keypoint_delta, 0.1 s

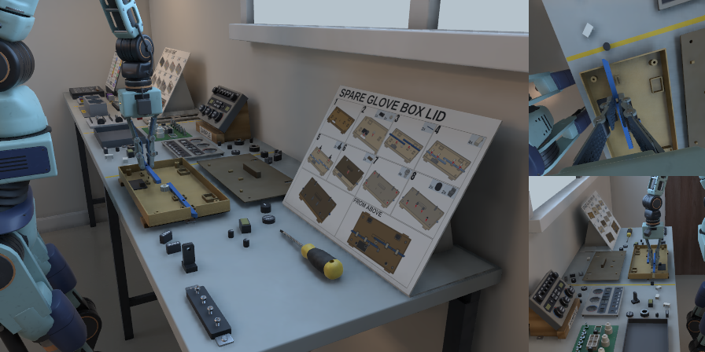R -310 355 1146, 0 100 0, 90 0 43, 9. Base. Camera 422, 0 33 94, 100 1 0

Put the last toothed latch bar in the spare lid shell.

R501502501508500504491500496
